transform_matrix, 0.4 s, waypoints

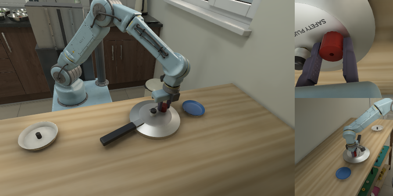R 437 400 53, 0 0 -100, -12 99 0, 32. Camera 880 90 509, -70 34 -63, 35 93 10
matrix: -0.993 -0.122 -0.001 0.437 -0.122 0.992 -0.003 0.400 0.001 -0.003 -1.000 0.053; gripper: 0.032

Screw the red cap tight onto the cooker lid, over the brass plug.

matrix: -0.657 0.754 -0.004 0.451 0.754 0.657 -0.011 0.394 -0.006 -0.010 -1.000 0.050; gripper: 0.001
